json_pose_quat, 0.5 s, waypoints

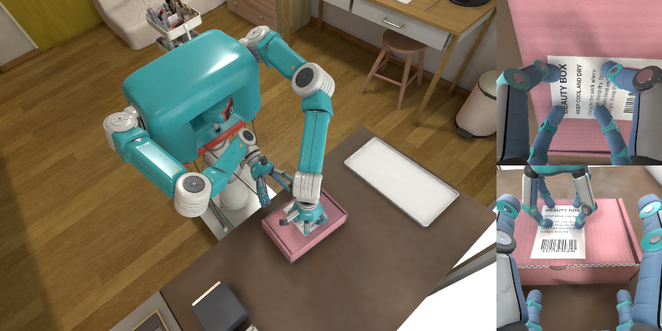R 435 0 876, 92 -9 -39, -34 -69 -64, 126, tips 0 -72 123, 73 0 123, 0 73 123, -73 0 123. L 555 16 844, 5 -1 -100, -75 -66 -3, 54, tips 0 36 124, 32 0 123, 0 -31 123, -32 0 123. Base. Camera 810 -261 1739, -51 25 -82, 61 78 -14
{"right": {"position": [0.435, 0.000, 0.876], "rotation": [0.185, -0.756, 0.350, -0.521], "gripper": 0.126, "thumb": [0.000, -0.072, 0.123], "index": [0.073, 0.000, 0.123], "middle": [0.000, 0.073, 0.123], "ring": [-0.073, 0.000, 0.123]}, "left": {"position": [0.555, 0.016, 0.844], "rotation": [0.006, -0.912, 0.410, -0.022], "gripper": 0.054, "thumb": [0.000, 0.036, 0.124], "index": [0.032, 0.000, 0.123], "middle": [0.000, -0.031, 0.123], "ring": [-0.032, 0.000, 0.123]}, "base": [0.000, 0.000, 0.000]}

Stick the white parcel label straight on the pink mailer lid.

{"right": {"position": [0.403, -0.089, 0.915], "rotation": [0.162, -0.803, 0.364, -0.444], "index": [0.073, 0.000, 0.124]}, "left": {"position": [0.544, 0.019, 0.847], "rotation": [0.012, -0.911, 0.411, -0.021], "gripper": 0.048, "thumb": [0.000, 0.030, 0.123]}}
